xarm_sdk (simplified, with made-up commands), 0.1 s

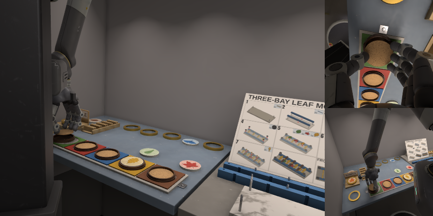R 431 -66 68, -1 -1 -100, 75 -67 0, 51, tips 0 -36 175, 30 34 177, 0 39 178, -30 34 177. Base. Camera -583 -176 358, 94 -30 -19, -29 -95 7
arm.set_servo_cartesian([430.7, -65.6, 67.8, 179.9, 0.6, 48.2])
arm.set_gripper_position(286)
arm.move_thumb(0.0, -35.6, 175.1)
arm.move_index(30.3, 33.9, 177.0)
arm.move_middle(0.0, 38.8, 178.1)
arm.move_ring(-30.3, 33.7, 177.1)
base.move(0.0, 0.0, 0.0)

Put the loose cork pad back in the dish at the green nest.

arm.set_servo_cartesian([431.9, -64.5, 64.2, 179.9, 0.1, 48.2])
arm.set_gripper_position(202)
arm.move_thumb(0.0, -30.4, 173.9)
arm.move_index(30.3, 33.7, 176.9)
arm.move_middle(0.0, 32.8, 176.7)
arm.move_ring(-30.3, 33.4, 177.0)
